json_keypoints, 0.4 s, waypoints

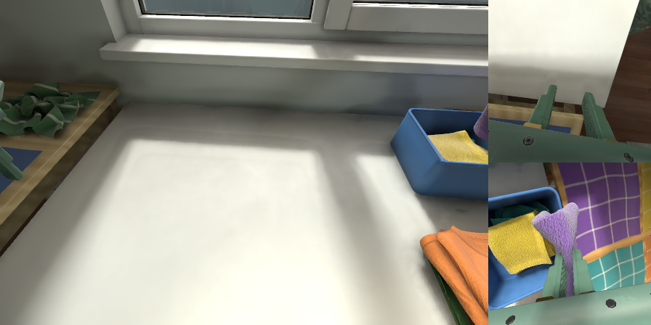R 693 -514 226, 8 -39 -92, -2 -92 39, 10. L 390 355 216, -1 0 -100, -100 7 1, 36. Base. Head 6 46. Camera 228 8 461, 69 7 -72, 10 -99 0
{"right": {"points": [683.7, -467.3, 335.8, 693.5, -500.3, 219.9, 692.7, -528.0, 231.6]}, "left": {"points": [391.2, 354.3, 336.1, 362.2, 356.6, 216.4, 417.9, 352.5, 215.9]}, "base": [0.0, 0.0, 0.000], "head": [0.101, 0.801]}

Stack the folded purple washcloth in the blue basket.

{"right": {"points": [685.9, -472.2, 298.8, 692.0, -514.3, 185.9, 691.5, -536.9, 197.1]}, "left": {"points": [390.9, 353.1, 336.0, 362.6, 357.0, 216.1, 418.3, 352.9, 215.8]}, "base": [0.0, -0.2, 0.000], "head": [0.103, 0.800]}
